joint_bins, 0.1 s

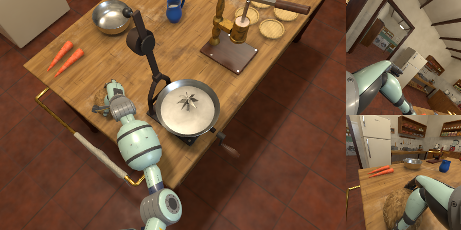R joints 52 21 -38 63 45 -49 36, 763 -153 873, 15 48 -87, 99 -13 9, 96, tips 12 -13 122, 21 98 126, 4 102 125, -12 98 122. L joints 7 36 51 138 60 -78 78, 438 427 1197, 76 -61 -23, -64 -76 -10, 96, tips 15 12 123, 21 -106 124, 4 -106 125, -13 -107 122. Torso joints 392. Camera 253 -383 1785, 41 -2 -91, -11 -99 -3

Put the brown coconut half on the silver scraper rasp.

128 129 128 131 128 125 129 221 128 128 128 128 128 128 128 128 128 128 128 128 128 128 128 128 128 128 128 255 128 128 128 128 128 128 128 128 128 128 128 128 128
